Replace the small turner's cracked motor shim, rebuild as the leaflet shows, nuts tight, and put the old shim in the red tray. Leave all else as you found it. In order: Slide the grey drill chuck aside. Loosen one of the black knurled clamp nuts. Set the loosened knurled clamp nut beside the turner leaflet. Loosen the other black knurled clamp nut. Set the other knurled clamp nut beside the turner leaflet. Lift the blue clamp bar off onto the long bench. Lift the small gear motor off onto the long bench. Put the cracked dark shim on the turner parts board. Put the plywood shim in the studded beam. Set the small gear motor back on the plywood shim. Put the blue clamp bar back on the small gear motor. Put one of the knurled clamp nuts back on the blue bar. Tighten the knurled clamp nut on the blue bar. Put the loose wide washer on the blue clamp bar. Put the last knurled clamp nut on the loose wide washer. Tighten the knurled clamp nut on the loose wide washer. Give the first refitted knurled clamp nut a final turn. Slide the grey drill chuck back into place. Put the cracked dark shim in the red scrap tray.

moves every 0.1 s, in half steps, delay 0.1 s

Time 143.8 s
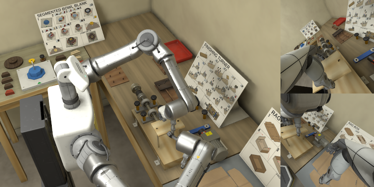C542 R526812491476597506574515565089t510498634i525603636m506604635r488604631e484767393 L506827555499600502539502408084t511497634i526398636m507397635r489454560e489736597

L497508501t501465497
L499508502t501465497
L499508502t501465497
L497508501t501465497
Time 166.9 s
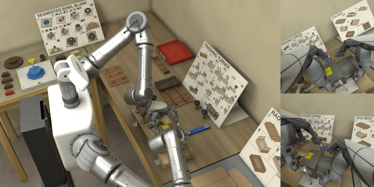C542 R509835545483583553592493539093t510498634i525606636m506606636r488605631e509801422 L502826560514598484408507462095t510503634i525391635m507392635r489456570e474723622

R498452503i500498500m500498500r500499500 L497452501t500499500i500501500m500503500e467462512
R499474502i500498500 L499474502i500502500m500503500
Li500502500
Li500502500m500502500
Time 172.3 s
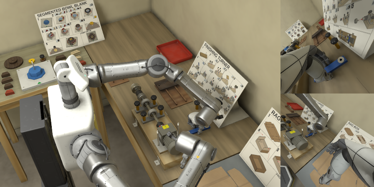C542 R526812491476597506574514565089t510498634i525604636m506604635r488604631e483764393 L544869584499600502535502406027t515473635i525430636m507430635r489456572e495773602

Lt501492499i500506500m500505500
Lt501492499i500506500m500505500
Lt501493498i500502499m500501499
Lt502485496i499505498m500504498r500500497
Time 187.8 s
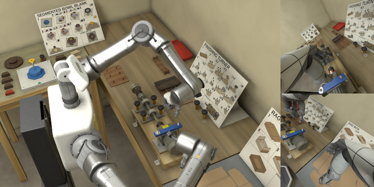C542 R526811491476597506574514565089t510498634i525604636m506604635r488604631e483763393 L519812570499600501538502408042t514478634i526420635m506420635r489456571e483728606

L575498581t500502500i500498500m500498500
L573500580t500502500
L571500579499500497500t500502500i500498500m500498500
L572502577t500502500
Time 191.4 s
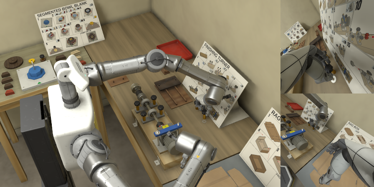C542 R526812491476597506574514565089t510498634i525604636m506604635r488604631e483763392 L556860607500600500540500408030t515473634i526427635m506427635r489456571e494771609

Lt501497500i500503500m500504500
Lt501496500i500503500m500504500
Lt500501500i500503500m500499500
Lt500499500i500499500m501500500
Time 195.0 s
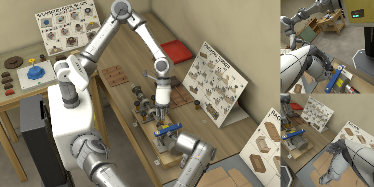C542 R526811491476597506574514565089t510498634i525604636m506604635r488604631e483764392 L495809552500600501496499600023t515469634i526430635m506430635r489454560e456716639

L475528483496476500500t500481494
L490532496t500481494
L498522503t499484496i499508498m500509497
Lt499487497i499506499m500507498
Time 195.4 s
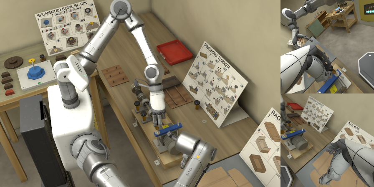C542 R526812491476597506574515565089t510498634i525604636m506604635r488604631e483764393 L492815550500600500486500599023t515469634i526430635m506430635r489454560e458717639

L496498500t499487496i499506498
Lt499487496
Lt499487496
Lt499487496
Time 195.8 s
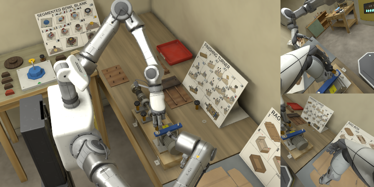C542 R526812491476597506574514565089t510498634i525604636m506604635r488604631e483764393 L492815550500600500486500599024t515470634i526430635m506430636r489454560e458717639

L499502502t499487497
L499504502t499487497
L497506501t499487497
L497508501t499486496
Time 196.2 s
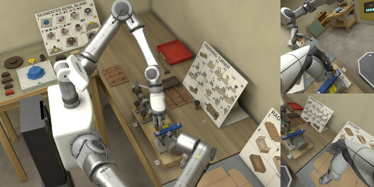C542 R526812491476597506574514565089t510498634i525604636m506604635r488604631e483764393 L492816550500600500486500599024t515470634i526430635m506430636r489454560e459717639

L497510501t499486496
L499510502t499486497
L498508503t498487497
L496508502t498486497
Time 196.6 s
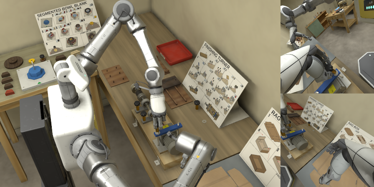C542 R526812491476597506574514565089t510498634i525604636m506604635r488604631e483764393 L492818550500600500486500599024t515470634i526430635m506430636r489454560e460719639

L496508500t498486496
L497508501t498486496
L497506501t498486496
Lt498484496i499507499m501508497
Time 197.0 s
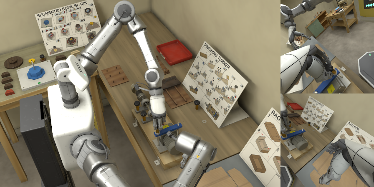C542 R526811491476597506574514565089t510498634i525604636m506604635r488604631e483763393 L492820550500600500486500599023t515470634i526430635m506431635r489454560e461720638

L497498501t499481494i499508498m500509496
Lt499481494
Lt499481494
Lt499481495
Lt499481495
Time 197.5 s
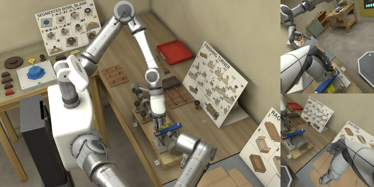C542 R526812491476597506574514565089t510498634i525604636m506604635r488604631e483764393 L492820550500600500486500599023t515470634i526431635m506431635r489454560e461720638

Lt499481495
L497498501500508500500t498486497i498505499m501506498
L497498501500530500500t498486497
L499500502500556500500t498486496
L499500502500582500500t498484495i499506498m500507497
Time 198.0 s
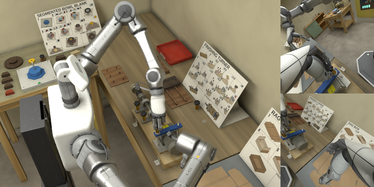C542 R526812491476597506574514565089t510498634i525604636m506604635r488604631e483764392 L492820550500600500500500600024t515470634i525431635m507431635r489454560e463724639

L499500502500600500500t498482495i499507498m499508497
L497500501500606500500t498481494i499509497m499510496
L497500501500608500500t498481494
L498500499500608500500t498481494e560522422
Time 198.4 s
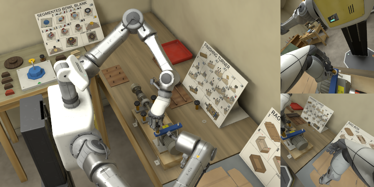C542 R526812491476597506574514565089t510498634i525604636m506604635r488604631e483763392 L492820550500600500565500576023t515470634i526431635m506431635r489454560e475733632

L498500499503606499500t498481494
L498500499503606499500t498481494
L497500501503608499500t498481494
L497500501501608498500t498481494
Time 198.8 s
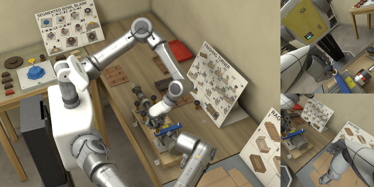C542 R526812491476597506574514565089t510498634i525604636m506604635r488604631e483764393 L492820550500600499600500509023t515469634i526430635m506431635r489454560e484735615

L497500501501608498500t498481494e522490418
L497500501503608499500t498481494
L497500501503606499500t498481494
L497500501501606498500t498481494
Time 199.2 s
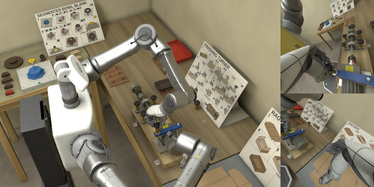C542 R526812491476597506574514565089t510498634i525604636m506604635r488604631e483763393 L492820550499600499571500430023t515469634i526430635m506431635r489454560e487733601

L497498501501608498500t498481494e495474455
L497498501502608497500t498481494
L497500501501608498500t498481494
L497500501501608498500t498481494e484470495
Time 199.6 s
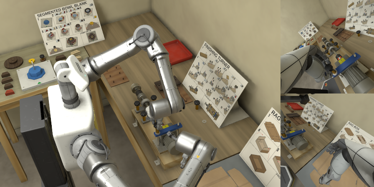C542 R526812491476597506574514565089t510498634i525604636m506604635r488604631e483764393 L492820550500600500512500401023t515469634i526430635m506430635r489454560e485727596

L497498501501608498500t498481494
L497498501501606498500t498481494
L497500501500606500500t497481494e479478541
L497500501498606499500t497481494
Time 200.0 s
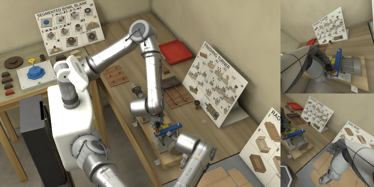C542 R526811491476597506574514565089t510498634i525604636m506604635r488604631e483764393 L492820550500600500431500428023t515469634i526431635m506431635r489454560e481721600

L497498501498606499500t497481494
L497498501498606499500t497481494e465496596
L497500501500606500500t497481494
L497500501500606500500t497481494e448510611
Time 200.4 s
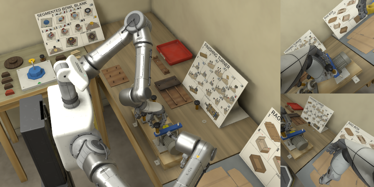C542 R526811491476597506574514565089t510498634i525604636m506604635r488604631e483763393 L492820550500600500401500487023t515469634i526431635m506431635r489454560e474720619

L497498501498590499500t497481494
L497498501498550499500t497481494
Lt497481494
Lt497483495i498508498m501509497
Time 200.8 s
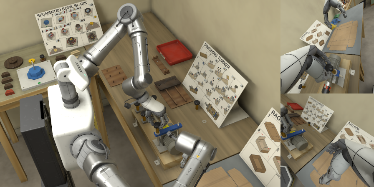C542 R526811491476597506574514565089t510498634i525604636m506604635r488604631e483764392 L492820550500600501407500538023t515470634i526431635m506431635r489454560e468721631

Lt496486496i499506498m501507497
L497498501497500501500t498491498i499503499m500504498
L497498501497504501500t500498500i500501500m499501500
L497500501500506500500t500500499i500499500m499500500
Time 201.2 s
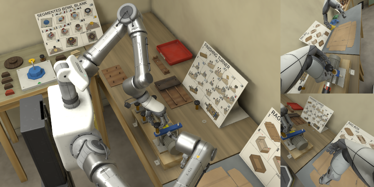C542 R526812491476597506574514565089t510498634i525604636m506604635r488604631e483764393 L492820550500600500407500538024t515471634i526430635m506430635r489454560e467722633

L497500501500506500500t500500499m500499500
L497500501500500500500i500499500
L496498502500492500500t500501500i500499500m500499500
L496498502500478500500t499503500i500496500m500496500
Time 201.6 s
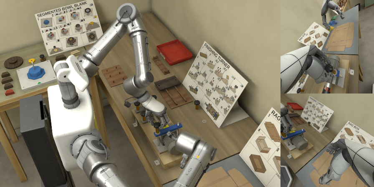C542 R526812491476597506574514565089t510498634i525604636m506604635r488604631e483764393 L492820550500600500408500540027t515472633i526429635m506429635r489454560e467722632

L497498501500460500500t499507500i500493500m500491499r500502504
L497500501500440500500t499505501m501492500r500503507e536492438
L497500501500418500500m501496500r500503507
L498500499503400499500i499498500r500501506e550496392
